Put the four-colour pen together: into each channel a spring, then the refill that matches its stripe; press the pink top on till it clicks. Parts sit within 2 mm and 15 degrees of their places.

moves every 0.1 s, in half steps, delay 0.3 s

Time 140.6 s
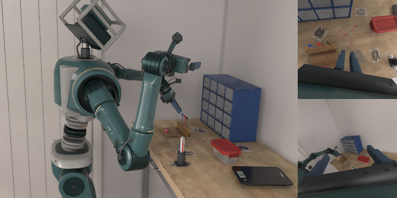C514 R532544558544507589588516455110e492614510 L546633712560580498495502400014e449592752

L517530602497466501500
L520538570500476500500
L518538537500488500500
L510524510
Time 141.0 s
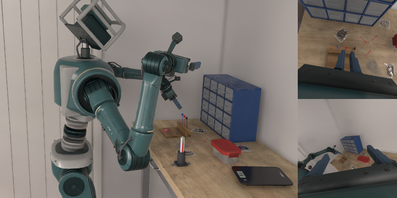C514 R531544558544507589588516455110e492614510 L549636735559580512520500402014e446592753

L503508502
hold
hold
L500500500
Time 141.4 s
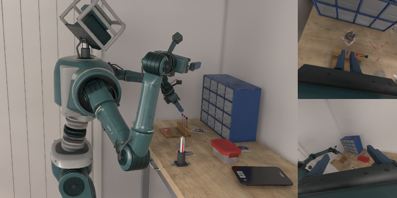C514 R532544558544507589588516455110e492614510 L551641740558580515525500403014e447594753

hold
L503504499501498498500
L508512498502498497500
L513518499
L513520502501500498500
L509516504
hold
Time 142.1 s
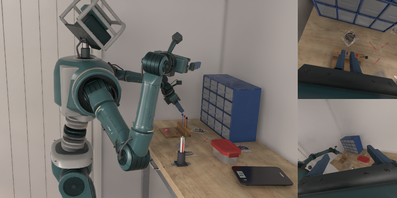C514 R532544558544507589588516455110e492614510 L553643740559579516526500403014e448595752

L503502499
hold
L500500500500500500486
hold
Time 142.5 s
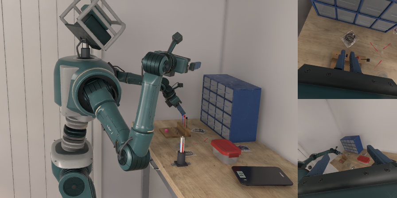C514 R532544558544507589588516455110e492614510 L554645741559579517526501403014e449596751

hold
hold
hold
hold
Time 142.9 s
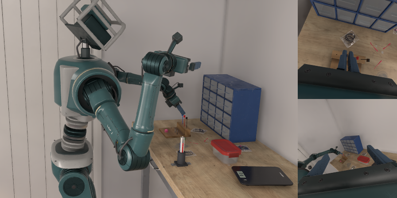C514 R532544558544507589588516455110e492614510 L554645741560579517526501403004e449596751

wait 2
L500476500
L500446500
L498414499
L498398496
L495390489e504458505
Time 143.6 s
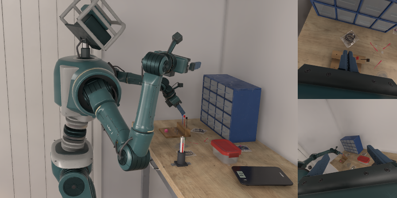C514 R532544558544507589588516455110e492614510 L554642741560579517526500404003e449594752

L495392475499500502500
L493414447
L492440417499502502500
L491470399
